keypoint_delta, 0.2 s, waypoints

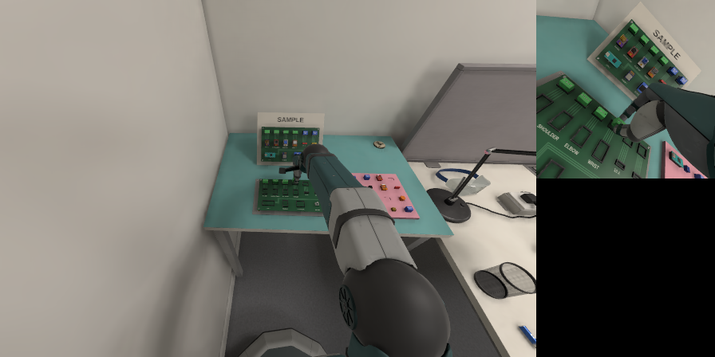R 110 557 480, -3 100 -3, 2 3 100, 2, tips 15 34 124, 16 56 126, 6 44 65. Base. Head 83 49. Camera 605, 0 76 65, 100 0 0

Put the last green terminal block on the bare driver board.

R500505497501500512501499503t501507498i501492498m500500500 E500500
